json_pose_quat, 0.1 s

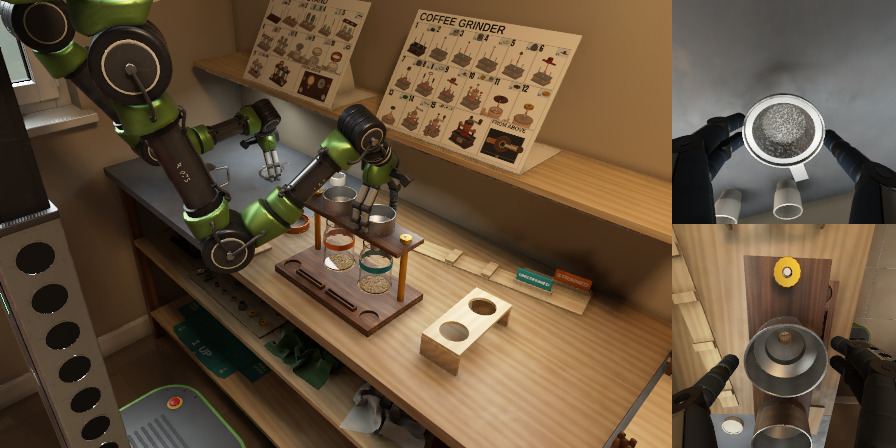R 509 -374 1033, -1 -1 -100, -99 -12 1, 101, tips 0 -59 146, 12 58 146, -12 58 146. L 673 253 874, 11 0 -99, 43 90 5, 81, tips 0 50 146, 12 -49 147, -12 -49 147. Base. Camera -247 -1043 1623, 58 62 -52, 73 -68 0
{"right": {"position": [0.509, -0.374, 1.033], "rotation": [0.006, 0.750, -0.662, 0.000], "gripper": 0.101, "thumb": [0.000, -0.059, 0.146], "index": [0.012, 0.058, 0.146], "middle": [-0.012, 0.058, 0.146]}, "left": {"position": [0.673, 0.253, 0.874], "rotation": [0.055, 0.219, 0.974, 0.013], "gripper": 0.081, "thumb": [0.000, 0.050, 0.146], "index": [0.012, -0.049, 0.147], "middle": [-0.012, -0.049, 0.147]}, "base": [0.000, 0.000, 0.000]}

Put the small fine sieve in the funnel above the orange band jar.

{"right": {"position": [0.508, -0.373, 1.040], "thumb": [0.000, -0.060, 0.145], "index": [0.012, 0.059, 0.147], "middle": [-0.012, 0.058, 0.147]}, "left": {"position": [0.646, 0.216, 0.887], "rotation": [0.070, 0.226, 0.972, 0.016], "gripper": 0.067, "thumb": [0.000, 0.044, 0.146], "index": [0.012, -0.043, 0.147], "middle": [-0.012, -0.043, 0.147]}}
